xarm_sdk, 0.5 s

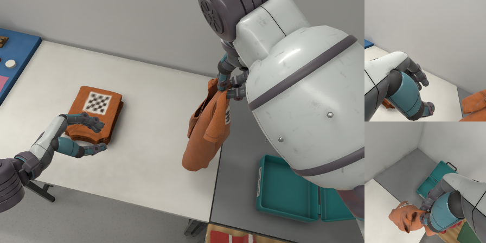R 631 -338 522, 10 31 -94, -2 -95 -32, 0, tips 22 52 151, 31 68 154, 6 66 153. L 612 -32 310, 21 -79 -58, -97 -26 0, 41, tips 22 -27 153, 30 -89 155, 6 -89 154. Base. Camera 295 -201 986, 47 -8 -88, -3 -100 7
right.set_servo_cartesian([630.5, -337.6, 522.4, -161.4, -5.1, -2.6])
right.set_gripper_position(0)
right.move_thumb(22.1, 52.2, 151.2)
right.move_index(31.1, 68.2, 154.2)
right.move_middle(6.4, 66.0, 152.6)
left.set_servo_cartesian([611.8, -31.8, 310.1, 179.7, -54.9, -74.8])
left.set_gripper_position(292)
left.move_thumb(21.6, -27.4, 153.2)
left.move_index(29.9, -88.6, 154.6)
left.move_middle(5.7, -88.7, 154.5)
base.move(0.0, 0.0, 0.0)

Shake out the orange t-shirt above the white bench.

right.set_servo_cartesian([555.1, -319.1, 499.1, -162.9, -7.4, -4.8])
right.move_thumb(24.7, 70.6, 143.9)
right.move_index(29.4, 51.7, 147.3)
right.move_middle(6.6, 61.4, 150.4)
left.set_servo_cartesian([621.2, 14.0, 299.1, 182.0, -46.1, -84.2])
left.set_gripper_position(293)
left.move_thumb(21.6, -27.6, 153.2)
base.move(0.1, -0.1, 0.0)
